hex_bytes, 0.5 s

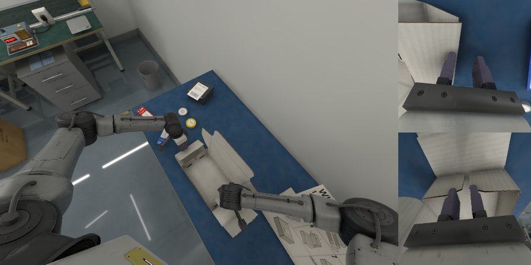R 117 740 39, 6 100 5, -81 8 -59, 23. L -89 769 291, 17 96 -22, -56 28 78, 34. Base. Camera 820, 0 90 43, 100 0 0

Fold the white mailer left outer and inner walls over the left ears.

800800800800800800BF980272E7958CD8047F583C800800800
